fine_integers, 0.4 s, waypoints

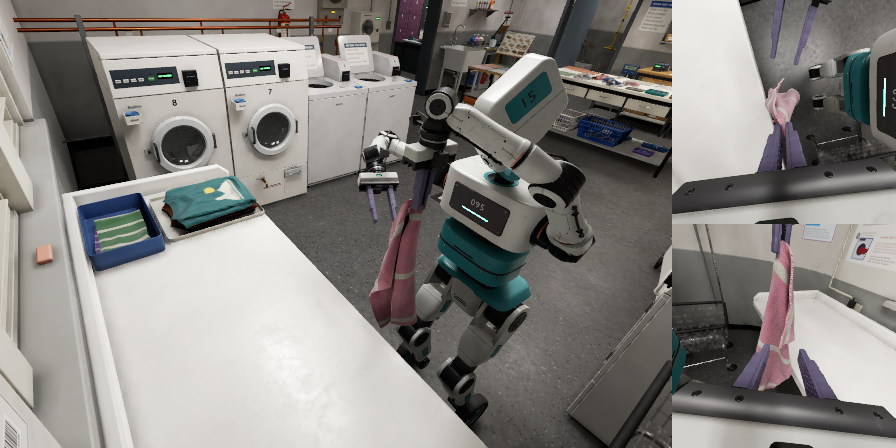R 380 -152 1120, 38 82 -44, 90 -43 -1, 52. L 412 -2 1264, 0 0 -100, -100 4 0, 7. Base. Camera 1037 528 1731, -47 -68 -57, -84 53 6
38045,-15196,112014,-19135,-12087,-11950,5207,41220,-203,126407,21784,-22614,-36,701,0,0,0

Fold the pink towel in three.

39871,-10658,110136,-19120,-12054,-12141,4907,41239,-191,126428,21768,-22594,-13,731,26,-1,-1
